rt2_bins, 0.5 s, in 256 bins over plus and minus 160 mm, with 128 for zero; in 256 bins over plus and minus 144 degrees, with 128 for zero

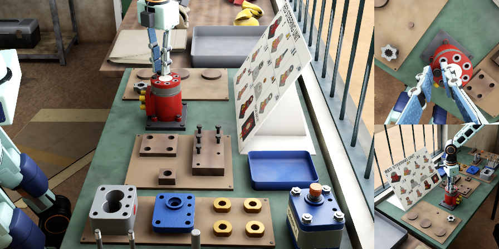R 478 83 969, 0 0 -100, 63 -78 0, 19. Base. Camera 314 -1095 1527, 16 83 -53, 98 -21 -2

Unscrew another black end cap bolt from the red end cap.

0 129 125 128 128 128 93 240 128 128 128
